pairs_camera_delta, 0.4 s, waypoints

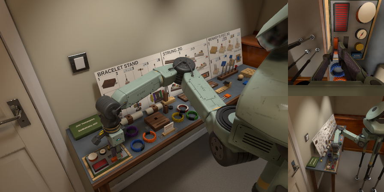R -113 247 759, 6 84 54, -57 -41 71, 11. Base. Camera 1474, -5 -84 -54

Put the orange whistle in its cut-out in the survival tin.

position x=+0 y=+5 z=+3 rotation rx=+0.4 ry=+0.1 rz=-0.2 grip=+15
